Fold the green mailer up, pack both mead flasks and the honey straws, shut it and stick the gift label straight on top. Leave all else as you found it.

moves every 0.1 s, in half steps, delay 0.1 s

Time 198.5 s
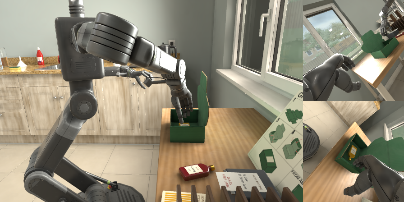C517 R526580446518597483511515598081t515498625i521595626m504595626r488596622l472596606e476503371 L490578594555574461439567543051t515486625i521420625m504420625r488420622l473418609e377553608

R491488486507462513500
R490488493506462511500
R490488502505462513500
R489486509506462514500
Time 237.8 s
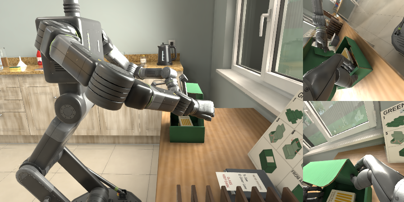C517 R551579466509550586599500490001t515543619i517558623m504559624r488563621l472562609e472529374 L532600516532595497510500599003t514463623i520446625m504445625r487444621l472448609e463554591

R506504511i502477490m501486494r500497500l500495500
R505504513t503523489i500476489m501485494l501496500
R505502513
Rm500485493r500497499
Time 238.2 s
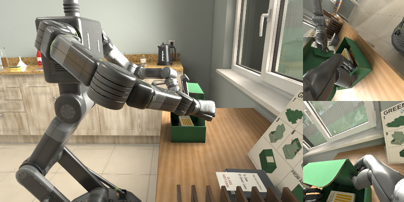C517 R553579466509550586599500489000t516542620i521556624m504558624r488560621l472556610e473529375 L532600516532595497510500600003t515463623i520446625m504445625r487445621l472448609e463554591

hold
R497504511
hold
hold
Ri498477488m502485492r501497499
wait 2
R497504511t502524489r500497499
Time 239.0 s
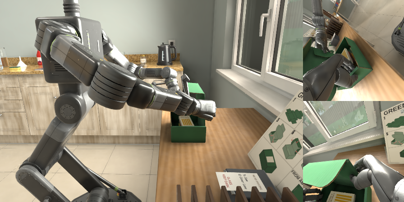C517 R553579466509550586599500489000t516541620i522556624m505557625r488559620l473555609e474529375 L532600516532595497510500600003t515463623i520446625m504445625r487445621l472448609e463554591

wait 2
R497508511 L499510499t503479491i500512495m500506497r501502499
R497510509 L499504499t500501500i500501500m500501500r500501500
R496514507t501523489r500496498 L500500500i500499500m500499500r500499500l500499500
R496516504 L500496500t500501500i499498500m500498500r500498500l500498500
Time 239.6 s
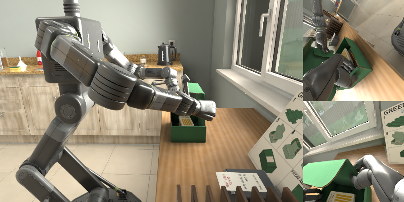C517 R553579466509550586599500490000t517541621i522555624m505557624r488559620l473555609e473529375 L532599516531595497510500600007t515467624i521445626m504445625r487445621l472448609e463554591

R496518504 L500494500t500500499i500497500m500497500r500497500l500497500
R494522503 L497488500t500501500i500497500m500497500r500496500l500496500
L490468502t500506500i500491500m500492500r500491500l500491500
Rt503530483i498481490m499490495r500499500 L486448503499498501500t500513500i500486500m500487500r500486501l499483500
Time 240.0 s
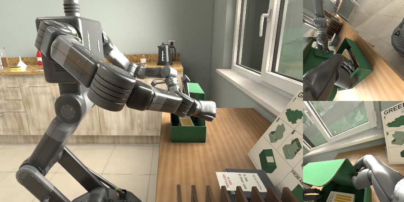C517 R553579466509549586600499490000t517541621i522555624m505557624r488558620l473555609e473530375 L531598516531595497510500600012t515468624i521442626m504442625r487441621l472445609e464554591

L492446512493492504500t500516500i500484500m500484500r500488501l500480501
L500460517488484510500t500510501r500489501
L509478522481476515500l501491500
L516490524479472516500r500496500
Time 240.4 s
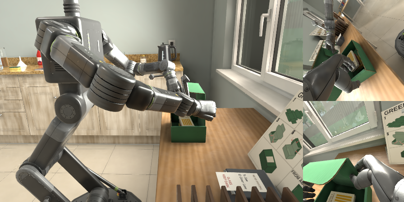C517 R553579466509549587600499490000t516542620i517557624m503558625r488559620l473555609e473530375 L529588518527596493502506600043t514483624i521425626m504425625r487426622l472424610e462551595

L519496526479472516500
L519496526478472515500
L519496526478474515500
L518496528478474515500
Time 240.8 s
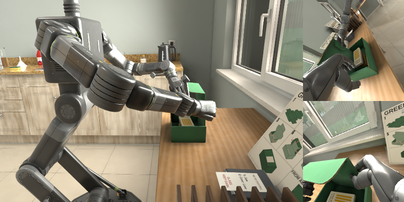C517 R553579466509549586600498490000t516542620i517557624m503558625r488559620l473555609e473530375 L533587523519597482480521596043t514483625i521424626m504425625r487424622l473421609e458551597

L518498528478472515500
L518498528478472515500
L518498528476474516500
L521498528478474518500
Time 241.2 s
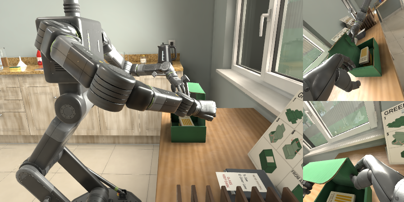C517 R553579466509549586600498490000t516542620i517557624m503558625r488559620l473555609e473530375 L536586529513594470460533585043t514483625i521424626m504425625r487424622l473421609e454552599

L523498525478474518500
L528498523479474519500
L530496520479474519500
L534496519479476522500
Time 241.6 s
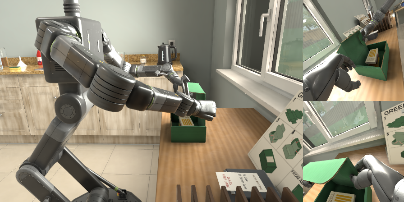C517 R553579466509549586600498490000t516542620i517557624m503558625r488559620l473555609e473530375 L540586534508590457441539570043t514483625i521424626m504425625r487424622l473421609e452553598

L534498519479476522500
L533498517481476520500
L533496517481474520500
L532496516482476519500e510498498
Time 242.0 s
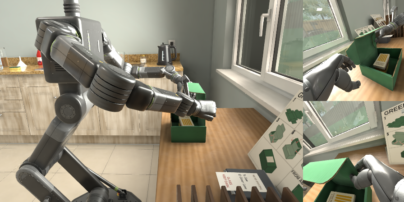C517 R553579466509549586600498490000t516542620i517557624m503558625r488559620l473555609e473530375 L547585537504583445424538552043t514483625i521424626m504425625r487424622l473421609e453554596

L521498509489484512500
hold
hold
L500500500500500500500
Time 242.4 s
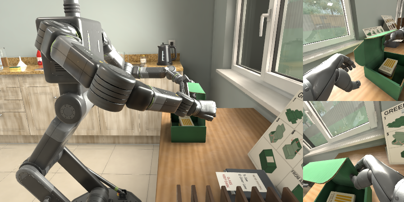C517 R553579466509549586600498490000t516542620i517557624m503558625r488559620l473555609e473530375 L550584539504579439417536542043t514483625i521424626m504425625r487424622l473421609e454554596

hold
L508498500496494504500
L523496502488486513500
L533494503482478519500
L534494502481476520500
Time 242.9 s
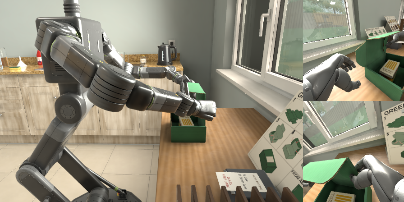C517 R553579466509549586600498490000t516542620i517557624m503558625r488559620l473555609e473530375 L553584539504576435412534534043t514483625i521424626m504425625r487424622l473421609e456555595

L535492500481474520500
L534492499481474520500
L533492501481474520500
L533492501481474520500
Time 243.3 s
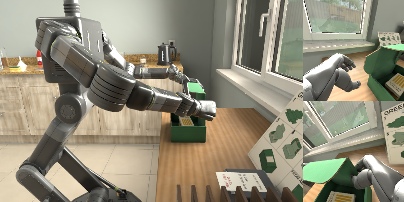C517 R553579466509549586600498490000t516542620i517557624m503558625r488559620l473555609e473530375 L560582539506566425404523513043t514483625i521424626m504425625r487424622l473421609e459555593

L533492501481474520500
L530492501481472520500
L530492503479472519500
L530492503481474518500
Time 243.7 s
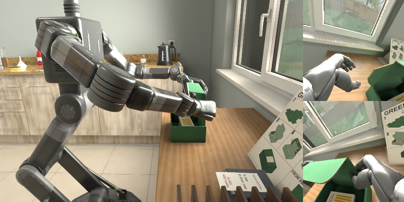C517 R553579466509549586600498490000t516542620i517557624m503558625r488559620l473555609e473530375 L566580539512556418401509492043t514483625i521424626m504425625r487424622l473421609e461554593

L528494488485480516500
L523496464
L514498447
L501500446e511500491
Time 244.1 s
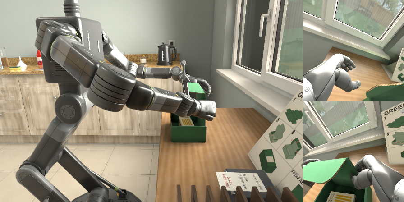C517 R553579466509549586600498490000t516542620i517557624m503558625r488559620l473555609e473530375 L572579537517550415402500480043t514483625i521424626m504425625r487424622l473421609e464554591

L482498458
L461500474500502500500
L447500480500508500500
L441500475500514500500
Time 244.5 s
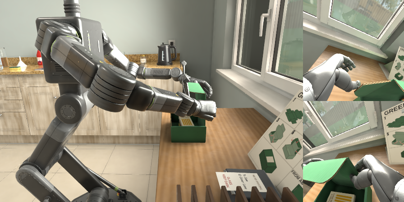C517 R553579466509549587600498490000t516542620i517557624m503558625r488559620l473555609e473530375 L567579527516550415402500481042t514482625i521424626m504425625r487424622l473421609e462554592

L444500461500518500500
L453500445500522500500t502502500
L469500437500522500500t502503500
L480500434499520501500t503506500
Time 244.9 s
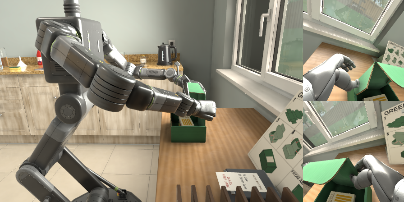C517 R553579466509549586600498490000t516542620i517557624m503558625r488559620l473555609e473530375 L557579521507550414400500492038t513478624i521424626m504425625r487424622l473421609e459554594

L487500444499518501500t503506500
L489498456500516500500t503505500
L491500472500510500500
L495500487500504500500t502500500
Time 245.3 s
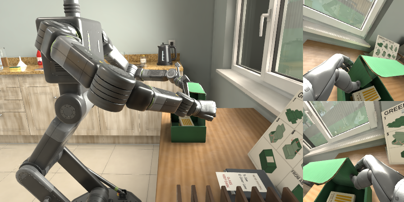C517 R553579466509549587600498490000t516542620i517557624m503558625r488559620l473555609e473530375 L553579508494550414400500507045t515485624i521424626m504425625r487424622l473421609e463556589

hold
Lt501499500i500501500r500502500l500501500
L501500499500500500500t500494500i500504499m500501500r500506500l500506500
Lt500492499
Li500504500m500502500r500502500l500505500
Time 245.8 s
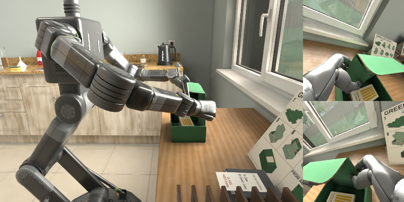C517 R553579466509549586600498490000t516542620i517557624m503558625r488559620l473555609e473530375 L553579508493550414400500508044t515484624i521425625m504424625r487425622l473423609e463557589

Lt500492499i500504500m500502500r500503499l500503500
L501500499t501493500i500505500m500503500
L503500497t501492500i500507499m500504500r501504499l500502500
L504500496t501491499i500508498m500505499l500502500
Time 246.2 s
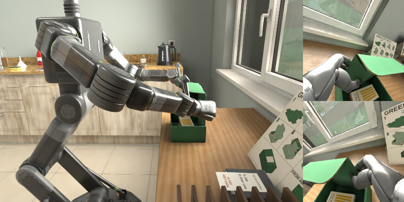C517 R553579466509549587600498490000t516542620i517557624m503558625r488559620l473555609e473530375 L553579507494550414400500508037t515479624i521428625m504426625r487427622l473429609e463557588

L506500494t501490498i500509498m500505499l500503500
L505500491t501489498i500509498m500505499r500503500l500504500
L505500491t501490498i500509499m500505500r500501500
L506500494t501490498i500509499m500505500r500501500l500503500
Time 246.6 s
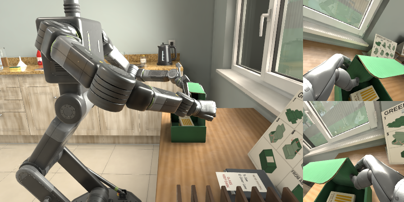C517 R553579466509549586600498490000t516542620i517557624m503558625r488559620l473555609e473530375 L554579507494550414400500507025t515472623i521433624m504431624r488430621l473432609e464557587

L506500494t501490497i500509498m500505499r500501500l500503500
L506500494t501489498i500510498m500505499l500503500
L503500494t501489497i500510497m500505498r500502500l500503500
L501500496t500490497i500509498m500505499l500503500
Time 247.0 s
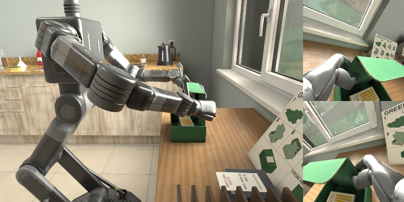C517 R553579466509549586600498490000t516542620i517557624m503558625r488559620l473555609e473530375 L555579506494550414400500507013t516465622i521438624m504436624r488431621l473435610e465557586

Lt500490497i499510497m501506499r500502500l500503500
Lt500491497i499511497r500502500l500503500
Lt500491497i499511497m500506499
Lt501489496i500512496m500506498r500502500l500503500
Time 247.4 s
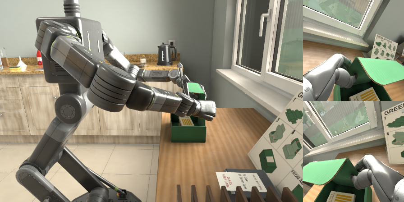C517 R553579466509549587600498490000t516542620i517557624m503558625r488559620l473555609e473530375 L556579506494550414400500507004t516460621i520442624m504440624r488434621l473439610e465557586

Lt501487495i500513495m500507497r500502500l500502499
Lt501485494i500514495m500507497r500502499l500503499
Lt501484494r500503499
Lt501483493i499515494m500508497
Lt502481492i499516494l501502500
Lt502480491i499517493m501509497r500501500
Lt502479491r500501500
Lt502478490i500518492m501510496l501503499
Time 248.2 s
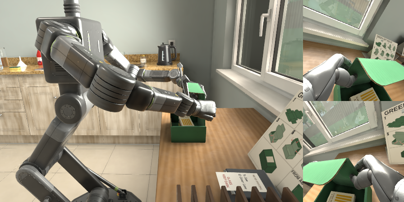C517 R553579466509549587600498490000t516542620i517557624m503558625r488559620l473555609e473530375 L556579506494550414400500507002t515460622i520443624m504442624r488438620l473441610e465557586

Lt503477489r500501500
hold
Lt502475487i497519491m501510495r500502500
R497520503499500504500t502515494i502489496m501494498r500499500 Lt501487495i498510497m500505498r500501500l500501500
R497514506499498504500t500499500i500499500m500499500r500499500 Lt499500500i499500500m499500500r500499500l499500500
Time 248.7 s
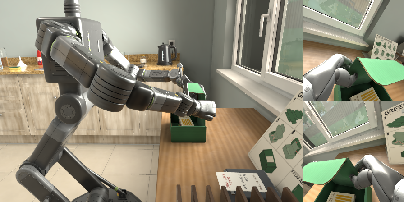C517 R553579466509549587600498491000t516542620i517557624m504558625r488559620l473555609e473530375 L556579506494550414400500507002t517460622i524444625m504442624r488440620l473442609e465557586

R497508511i500501500m500501500r500501500l500501500 L496498496t500501500i499499500m500499500r500498500l500499500
R498502517499496504500t500499500i499502500m499502500r500502500l500502500 L496498496t500501500i500498500m500498500r500497500l500498500
R496494516t500499500i499502500m500502500r500503500l500503500 L494498497t500501500i500498500m500498500r500497500l500497500
R493492510500498500500t500499500i499502500m500502500r500503500l500503500 L490496499500498500500t500502500i500497500m500497500r500496500l500497500
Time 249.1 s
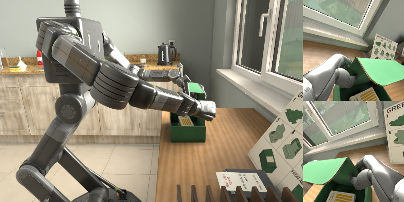C517 R553580468506550586600500492006t516539621i517560625m503560625r487561620l473556609e474529376 L555579505493550414400500508007t516463623i523441625m504440624r488438620l473440609e465557586

R490494499t500489502i501509500m500510500r500509500l501513500 L492496506t500510501i500490500m500492501r500491501l499489500
R494496486t500479503i502517500m501513499r500512501l501520500 L498498514t500519501i500483500m500485501r500487501l500486500
R496498469500502500500t500476502i503519499m501515499r500513501 L504498531500498500500t500527500i498478499m500481500r500483501l500484500
R496500452500508500500t499479501i504511500m501508500r500507501l500511499 L504500548500492500500t500531499i498481500m500482500r500481501l500481500
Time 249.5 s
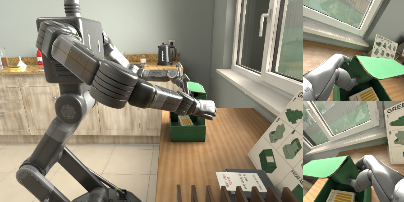C517 R552579465507550586600500492039t516521624i518576625m504574625r487574621l473575610e473528374 L555579509495550414400500506041t515481624i523424625m504426625r488424621l473425609e464556588

R493500435500512500500t499493501i503501501m500502501 L503500564500486500500t500532496i498484500m500482499r500482501l501485499
R492500421500514500500t500503501i502496501l499501500 L505498576500486500500t500517499i499487501m500485500r500484500l500484497e473482538
R493498417500514500500 L505498582500486500500t500502501
R494498422500512500500t500505500 L508498579500488500500i500496500r500497499
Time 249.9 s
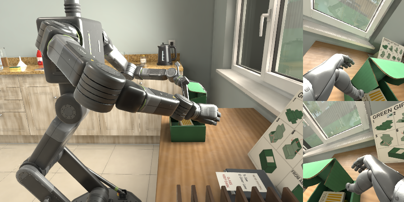C517 R552579450515550585599500483045t515516625i521576625m504576626r487576622l472579609e465528367 L556579524503550413400500496087t515508623i521406626m504406625r488403622l473405607e458553595

R487498435497504494500 L501482554507492498500t500494502r500501500
R473496453488494483500 L489448517521498495500
R462496464481488476500 L477422489532502495500
R457496470479484472500 L473414480537502493500
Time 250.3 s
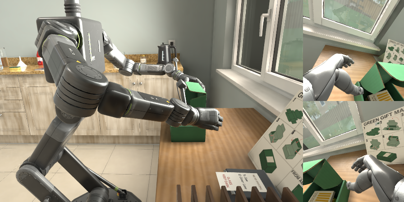C517 R548579440518554583598492484043t515517624i521576625m504576626r487576622l472578609e458528363 L556573530506558419400502494082t515502624i521405625m504405625r488404622l472404606e457549600

R460496470479482472500 L472418477537502493500
R461496471481484474500 L477426472537502493500
R461494471481484474500 L481434465537500493500
R458496471481484474500e443518490 L482446455535500495500
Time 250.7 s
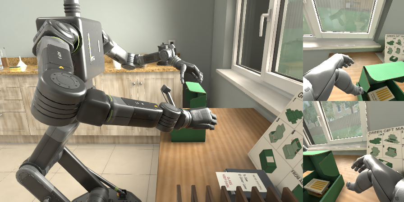C517 R540579434520561576596471498043t515517624i521576625m504576626r487576622l472578609e447531359 L551558525509577437400508496082t515502625i521405625m504405625r488404622l472404606e461540604

R460496473480484475500e443518493 L486460445535502495500
R458496471480484475500e448516494 L490470435537502493500
R460496473481482474500e450512494 L492482427537502493500
R460496473481482474500 L495490418537502493500
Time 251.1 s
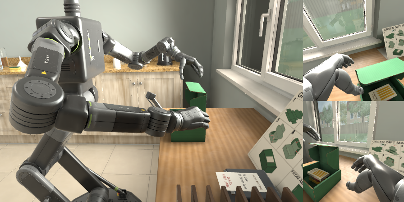C517 R532578427524568569588455514043t515517624i521576625m504576626r487576622l472578609e436534356 L548551514512590458401512498082t515502625i521405625m504405625r488404622l472404606e473538597

R460496473481484474500 L496496414535502495500
R460496473481484474500 L498500412535502495500
R460496473481484474500 L496500414537502493500
R460496473478484474500 L498500412537502493500
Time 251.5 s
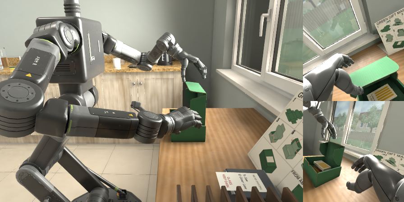C517 R524578421530572563575442531043t515517624i521576625m504576626r487576622l472578609e426535355 L549551497515597482401515503082t515502625i521405625m504405625r488404622l472404606e489538578

R458498474478484474500 L497500431530500495500e543476414
R458496474481482474500 L498498468
R460496476481482474500
R460496476480484475500
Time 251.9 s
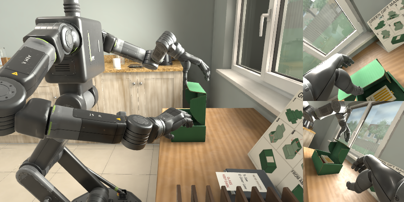C517 R515578413538574555556434550043t515517624i521576625m504576626r487576622l472578609e416532354 L549551486517599499402517506082t515502625i521405625m504405625r488404622l472404606e498534562

R467496483482488481500
R483498489 L499500501500502500500
hold
hold
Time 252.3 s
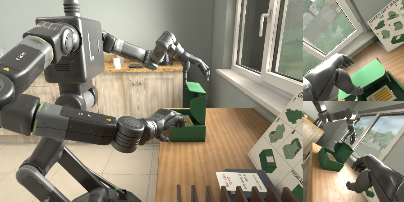C517 R511577410542574552547433558043t515517624i521576625m504576626r487576622l472578609e413530353 L548551487517599499402517507082t515502625i521405625m504405625r488404622l472404606e498534562

R500498503500500500500
hold
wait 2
R500500503 L499498504
R500500506
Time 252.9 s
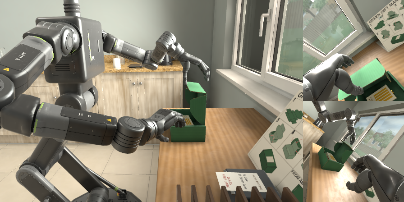C517 R511577410542574552547433558043t515517624i521576625m504576626r487576622l472578609e413530353 L549551487517599499402517507082t515502625i521405625m504405625r488404622l472404606e498534562

hold
L500498503
hold
hold
L499520504500498500500
